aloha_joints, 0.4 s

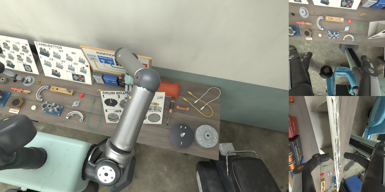R joints 119 16 -139 85 -68 51 -44, 504 -192 274, -41 -2 -91, -90 -17 41, 32, tips 0 -26 129, 23 101 130, 0 24 130, -23 101 130. L joints 7 138 16 123 -76 51 -136, 360 371 506, 0 0 -100, 0 -100 0, 126, tips 0 76 145, 23 -102 130, 0 -74 147, -23 -102 130. Torso joints 848. Base. Camera 115 -355 1208, 37 7 -93, 19 -98 0
[0.121, 2.401, 0.280, 2.150, -1.328, 0.892, -2.374, 1.00, 0.000, 0.076, 0.145, 0.023, -0.102, 0.130, 0.000, -0.074, 0.147, -0.023, -0.102, 0.130, 2.073, 0.285, -2.422, 1.490, -1.191, 0.893, -0.760, 0.26, 0.000, -0.026, 0.129, 0.023, 0.101, 0.130, 0.000, 0.024, 0.130, -0.023, 0.101, 0.130, 0.848, 0.000, 0.000, 0.000]

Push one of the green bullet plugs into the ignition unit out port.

[0.123, 2.402, 0.279, 2.150, -1.329, 0.893, -2.375, 1.00, 0.000, 0.076, 0.145, 0.023, -0.103, 0.129, 0.000, -0.074, 0.147, -0.023, -0.103, 0.129, 2.004, 0.330, -2.360, 1.519, -1.212, 0.801, -0.740, 0.25, 0.000, -0.026, 0.129, 0.023, 0.103, 0.129, 0.000, 0.024, 0.131, -0.023, 0.103, 0.129, 0.848, 0.000, 0.000, 0.000]
